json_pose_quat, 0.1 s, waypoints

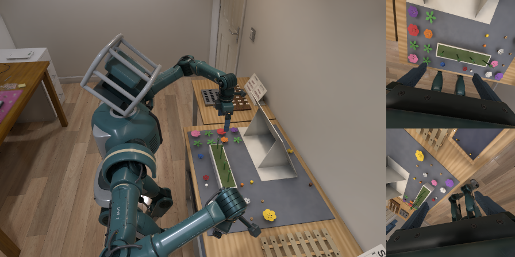R 346 -400 278, 11 36 -93, -57 -74 -36, 110. L 455 82 277, 0 0 -100, 0 -100 0, 110. Base. Camera 174 -807 1000, 12 76 -64, 99 -14 2
{"right": {"position": [0.346, -0.400, 0.278], "rotation": [0.192, -0.934, 0.302, 0.004], "gripper": 0.110}, "left": {"position": [0.455, 0.082, 0.277], "rotation": [0.000, 1.000, 0.000, 0.000], "gripper": 0.110}, "base": [0.000, 0.000, 0.000]}

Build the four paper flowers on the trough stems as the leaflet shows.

{"right": {"position": [0.359, -0.382, 0.262], "rotation": [0.211, -0.929, 0.304, 0.022]}}
